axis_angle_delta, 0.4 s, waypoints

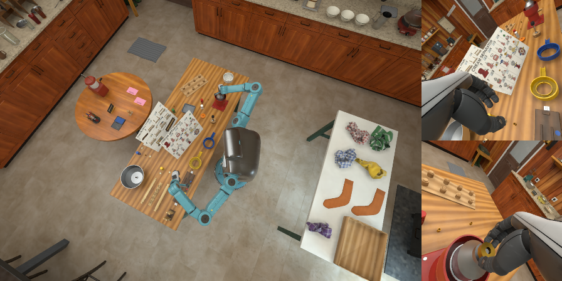R 278 -633 235, 0 0 -100, 31 -95 0, 26, tips 15 26 124, 24 66 126, 7 67 125. L 474 262 337, 0 0 -100, -50 87 0, 28, tips 15 -26 124, 24 -68 125, 6 -68 125. Base. Camera 142 364 1762, 9 -30 -95, -98 -18 -3

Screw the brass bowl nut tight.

right position: 0.0 0.0 0.0; rotation: 0.00 0.00 -1.00 9.5; gripper: 1.1; thumb: 0.2 1.8 -0.5; index: -0.2 -1.0 -0.3; middle: 0.0 -0.9 -0.3
left position: 0.0 0.0 0.0
base: 0.0 0.0 0.0
